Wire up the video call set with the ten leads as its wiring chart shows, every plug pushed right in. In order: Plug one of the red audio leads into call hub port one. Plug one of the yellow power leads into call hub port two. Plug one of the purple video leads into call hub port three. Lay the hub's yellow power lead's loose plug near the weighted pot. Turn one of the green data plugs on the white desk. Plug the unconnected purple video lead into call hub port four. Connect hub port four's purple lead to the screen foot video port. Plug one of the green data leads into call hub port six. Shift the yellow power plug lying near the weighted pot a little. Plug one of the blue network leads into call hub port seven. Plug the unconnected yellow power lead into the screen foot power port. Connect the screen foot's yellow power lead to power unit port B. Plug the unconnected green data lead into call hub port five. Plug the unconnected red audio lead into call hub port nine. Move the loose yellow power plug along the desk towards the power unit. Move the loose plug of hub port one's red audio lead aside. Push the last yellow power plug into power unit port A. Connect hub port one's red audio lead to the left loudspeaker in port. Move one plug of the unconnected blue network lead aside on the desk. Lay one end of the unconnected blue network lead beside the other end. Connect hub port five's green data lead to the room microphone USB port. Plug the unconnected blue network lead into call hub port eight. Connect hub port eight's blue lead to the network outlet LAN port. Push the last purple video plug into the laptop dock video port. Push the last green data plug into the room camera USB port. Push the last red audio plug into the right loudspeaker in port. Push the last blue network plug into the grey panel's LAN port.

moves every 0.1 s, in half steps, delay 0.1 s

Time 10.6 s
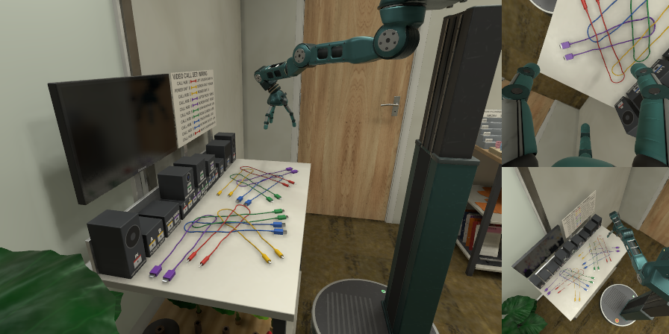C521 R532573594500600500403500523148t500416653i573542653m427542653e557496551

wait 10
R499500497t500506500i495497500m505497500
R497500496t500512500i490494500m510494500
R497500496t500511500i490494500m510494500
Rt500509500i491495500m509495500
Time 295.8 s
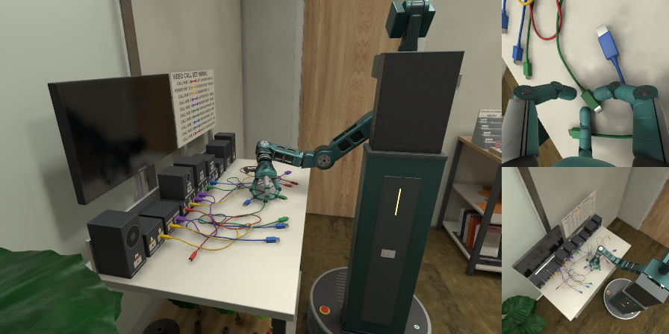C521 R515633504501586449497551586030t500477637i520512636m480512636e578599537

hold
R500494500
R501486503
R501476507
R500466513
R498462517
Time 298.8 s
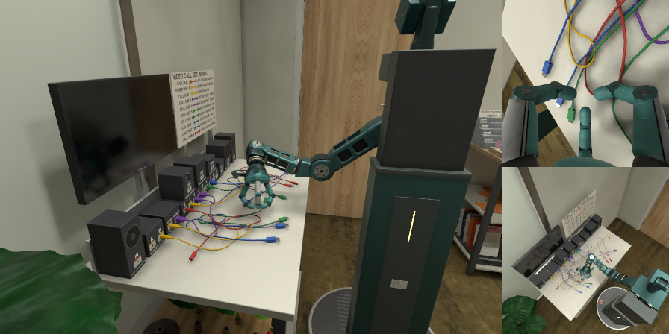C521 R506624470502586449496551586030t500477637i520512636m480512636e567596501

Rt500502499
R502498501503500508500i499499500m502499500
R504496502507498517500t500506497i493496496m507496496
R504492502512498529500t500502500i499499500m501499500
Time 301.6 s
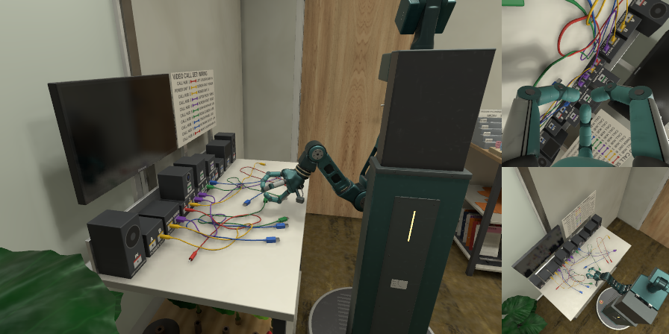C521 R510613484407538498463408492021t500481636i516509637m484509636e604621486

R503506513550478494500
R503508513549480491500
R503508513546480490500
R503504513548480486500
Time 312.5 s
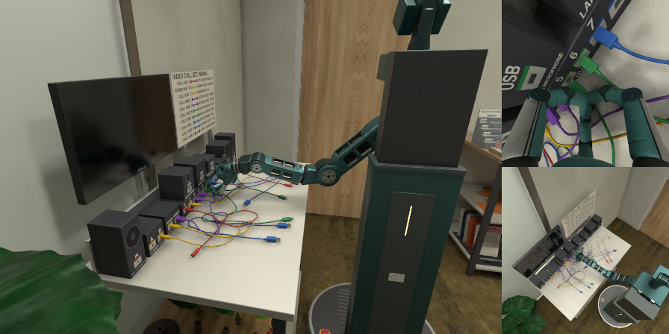C521 R459628516443580519580559489001t500494634i509505637m491505637e572601499

R496504498
R496504500
R493500501
R492496503
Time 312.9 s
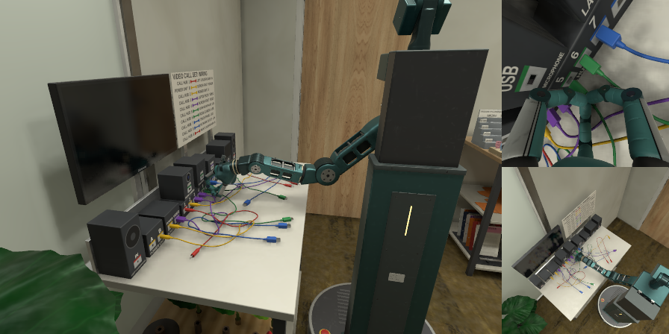C521 R458629516443580519580559489001t500495633i509505637m491505637e571600499

R494496504
hold
hold
Rt500510493i481489482m519489483
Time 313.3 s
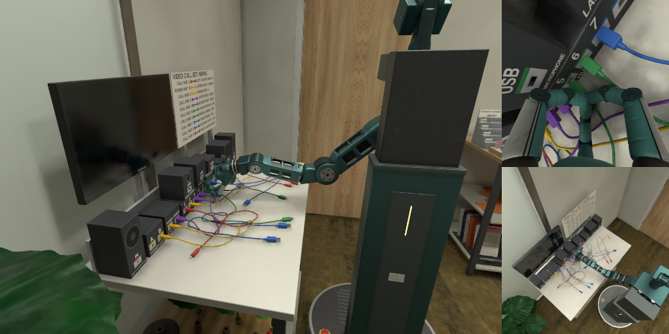C521 R458628516443580519580559489001t500495633i509505637m491505637e570599499

R494496504t500511492i480488481m520488481
R494494504
R491494504
R487496504
R484496505
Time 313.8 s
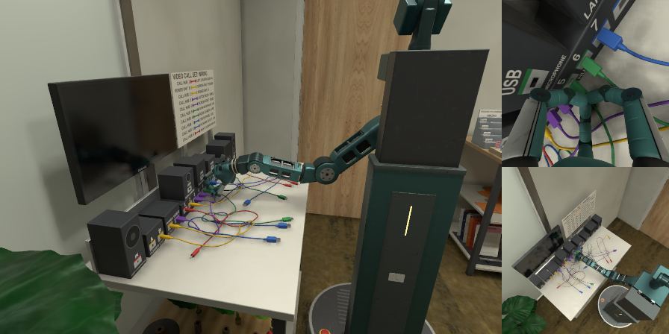C521 R458628516443580519580559489001t500495633i509505637m491505637e570599499

R481496506
R478498507
R481500506
R482496504
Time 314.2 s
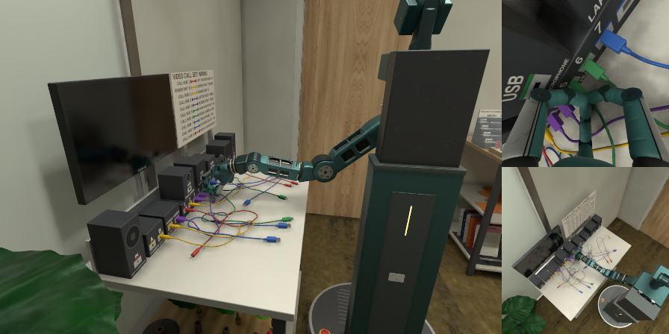C521 R456628517444580519580559489001t500495633i509505637m491505637e568597499

hold
hold
R490496502t500508494i481489483m518489484
R497496501t500500498i491495491m509495491
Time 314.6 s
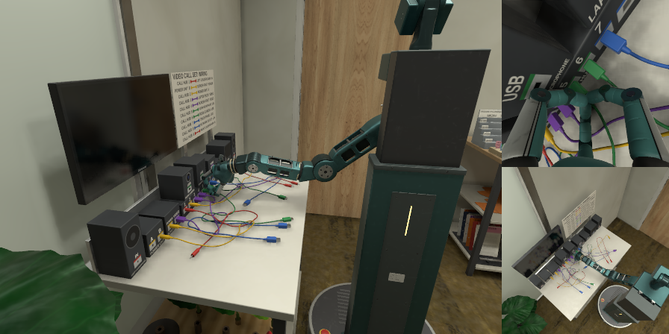C521 R456628517443580519580559489001t500495633i509505637m491505637e568596499

R500498500t500490503i503502498m497502498
Rt500486504i507504500m493504500
Rt500487504i508505501m492505501
Rt500491502m492504501
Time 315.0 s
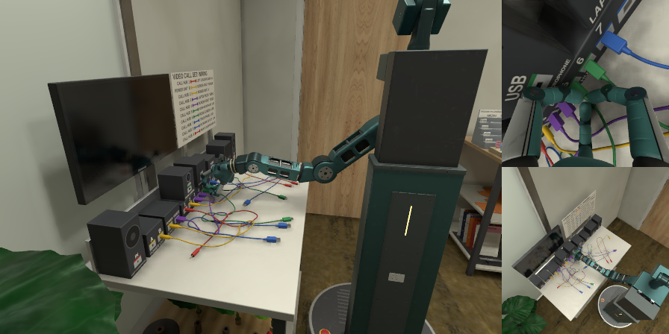C521 R456628517443580519580559489013t500485636i513507636m487507636e569598499

Ri502501500
Rm496502501
hold
hold
R500496500m499500501
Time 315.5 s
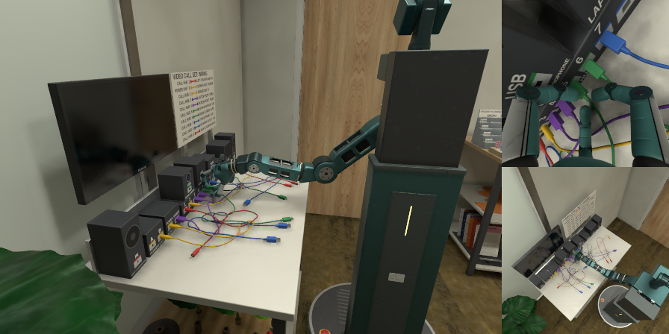C521 R456628517443580519579560489023t500481636i516509636m481511636e569598499

R505490498
R518480496t500498502m501500500
R534472490501502498500t500500501
R551464488500506500500t500502500m502499500
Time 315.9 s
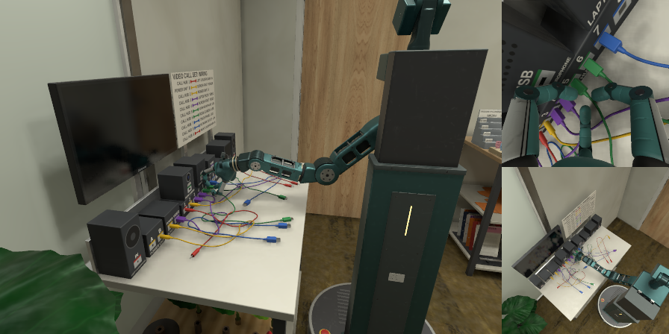C521 R459625516443580519579560489025t500478637i516509636m481511637e571600499

R565460486500508500500
R571460484498510499500t500502499m502499500
R567464483499510497500
R551474488501508498500
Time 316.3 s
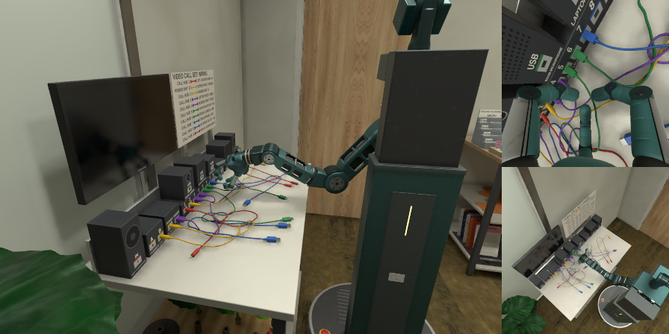C521 R473616513444580522578560484022t500481637i516509636m483510637e579607496

R533484492501506498500
R515494497
hold
hold
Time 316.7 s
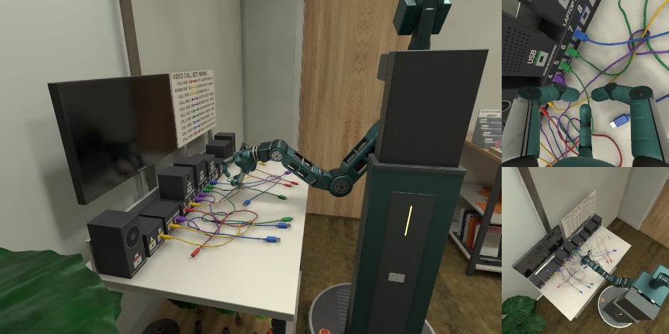C521 R479613511445580524578559481021t500481637i516509636m484509637e582610494

hold
hold
B505500500
B513500500
B522500500
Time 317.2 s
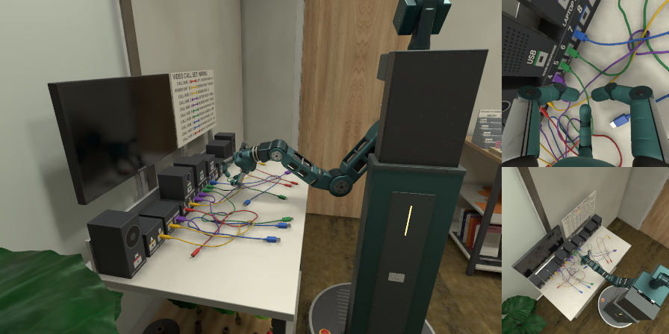C521 R479613511445580524578559481021t500481637i516509636m484509637e582610495

B530500500
B538500500
B545500500
B552500500
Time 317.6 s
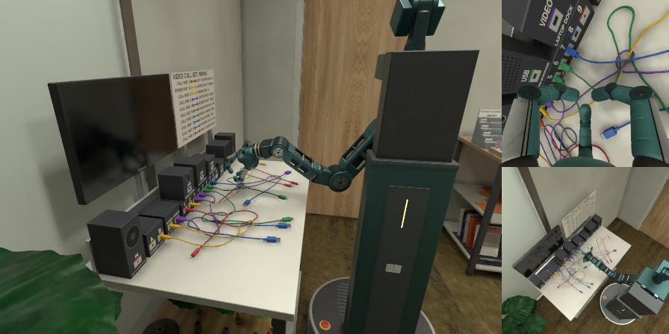C521 R482613524445580524578559481021t500481637i516509636m484509637e585610507

B558500500
B562500500
B565500500
B568500500
